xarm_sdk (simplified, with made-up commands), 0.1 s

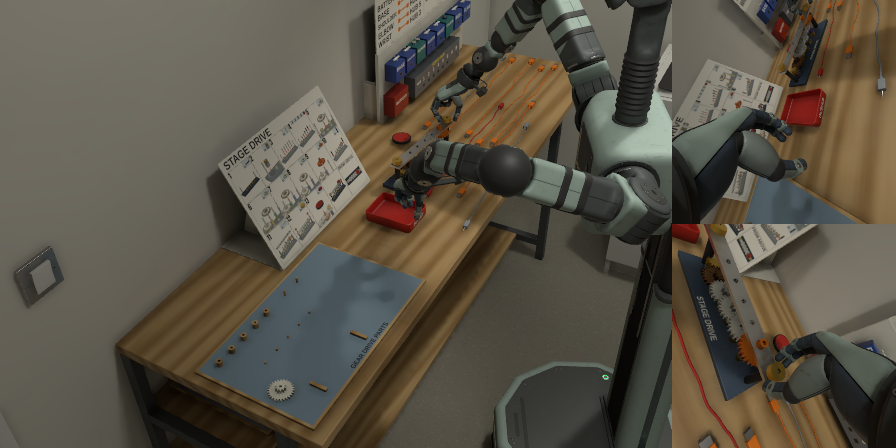R 410 -504 100, -1 0 -100, 100 -8 -1, 29, tips 13 18 104, 19 60 105, 5 60 105, -8 34 55. L 495 -21 137, 0 0 -100, -46 89 0, 36, tips 13 -15 104, 20 -63 105, 6 -64 105, -9 -34 56. Base. Camera 450 1387 1203, 13 -78 -62, -99 -11 -7
right.set_servo_cartesian([409.9, -503.7, 100.0, -179.5, 0.0, 85.1])
right.set_gripper_position(306)
right.move_thumb(12.9, 18.3, 104.3)
right.move_index(19.4, 59.9, 105.3)
right.move_middle(5.3, 59.8, 105.0)
right.move_ring(-8.4, 33.6, 55.1)
left.set_servo_cartesian([495.2, -20.7, 136.8, 179.9, 0.1, -152.8])
left.set_gripper_position(381)
left.move_thumb(12.9, -14.9, 104.2)
left.move_index(20.3, -63.4, 105.0)
left.move_middle(5.8, -63.8, 105.1)
left.move_ring(-8.6, -34.1, 55.5)
base.move(0.0, 0.0, 0.0)

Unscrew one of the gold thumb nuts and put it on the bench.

right.set_servo_cartesian([410.1, -504.4, 100.3, -179.6, 0.0, 59.4])
right.move_thumb(12.2, 18.1, 104.3)
right.move_index(19.4, 59.8, 105.3)
right.move_middle(4.8, 60.2, 105.2)
right.move_ring(-8.4, 33.6, 55.2)
left.set_servo_cartesian([494.4, -21.3, 137.4, 180.0, 0.1, -152.8])
left.set_gripper_position(382)
left.move_thumb(12.8, -14.9, 104.2)
left.move_index(20.3, -63.9, 105.0)
left.move_middle(5.7, -63.5, 105.0)
left.move_ring(-8.6, -34.1, 55.3)
base.move(-0.1, -0.1, 0.0)
